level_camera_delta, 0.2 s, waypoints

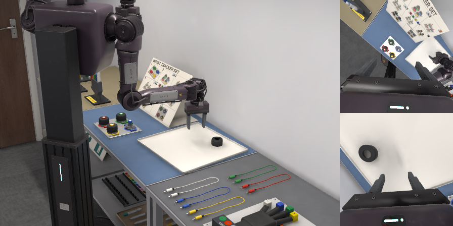R 129 887 1971, 0 100 1, -97 0 -24, 65. L -207 470 2189, 0 100 0, 94 0 -34, 110. Base. Camera 971, 0 38 92, 100 0 0

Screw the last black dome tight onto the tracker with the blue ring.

R549500481500496500500 L500500500500500500500 B500500500
